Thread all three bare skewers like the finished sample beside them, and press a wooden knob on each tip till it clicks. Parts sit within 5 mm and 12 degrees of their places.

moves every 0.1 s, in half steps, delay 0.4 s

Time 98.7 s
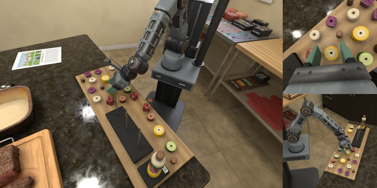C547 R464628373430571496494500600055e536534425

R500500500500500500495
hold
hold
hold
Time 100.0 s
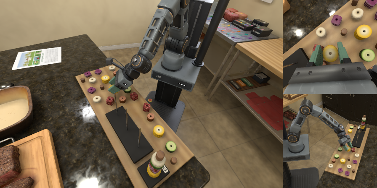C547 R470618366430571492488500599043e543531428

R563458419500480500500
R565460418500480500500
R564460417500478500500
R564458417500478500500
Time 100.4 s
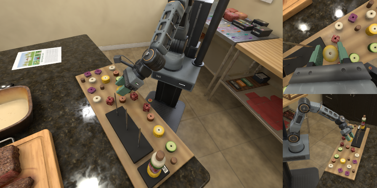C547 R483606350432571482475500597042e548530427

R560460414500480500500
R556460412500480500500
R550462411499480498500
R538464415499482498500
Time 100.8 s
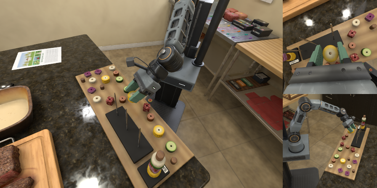C547 R495599335434571473462500593042e550531424

R521470422500486500500
R502480440
R490490461498496501500
R490496482
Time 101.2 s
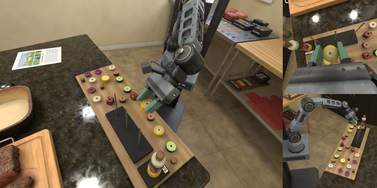C547 R508590315440571463448500585042e552536414

R495498496
hold
hold
R483500490
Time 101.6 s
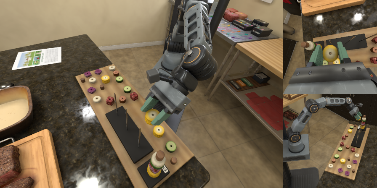C547 R509586304441571460443500582042e551541407

R469500480
R462504477
R467504481
R479504488
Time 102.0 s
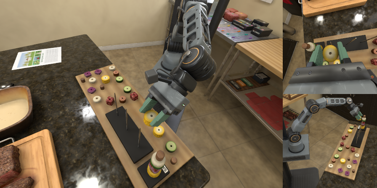C547 R507586303441570460443500582042e551542406

R488508494
R496512498
R500518500
R500530500
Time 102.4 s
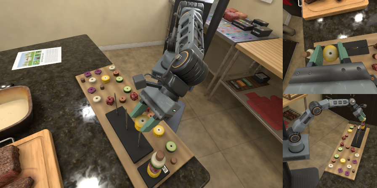C547 R501587299441570460443500582042e548547402

R500544500
R499566498
R499582498
R502594499
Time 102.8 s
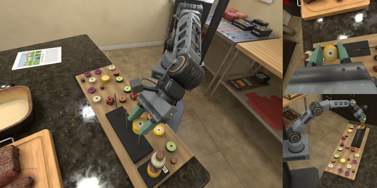C547 R500591298441570460443500582042e547547401

R502596499
R500590500
R500580500
R500558500
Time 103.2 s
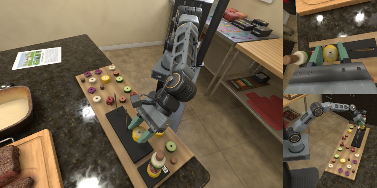C547 R500607298441570460443500582042e547550399

R500538500500500500512
R499518498
hold
hold
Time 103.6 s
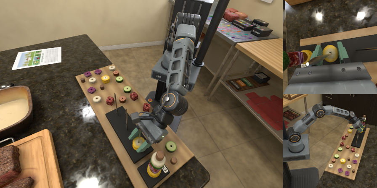C547 R500624298442571460443500582042e546555395

R500500500
hold
hold
hold
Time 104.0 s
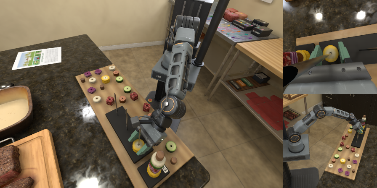C547 R500626298441570460443500582054e546556394

R514488510
R530478523
R548472537
R558476548
R567484554
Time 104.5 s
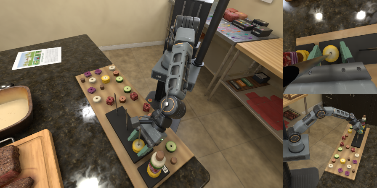C547 R501625299442571460443500582054e546555395

R570492559
R557500550
R540502536
R520504518
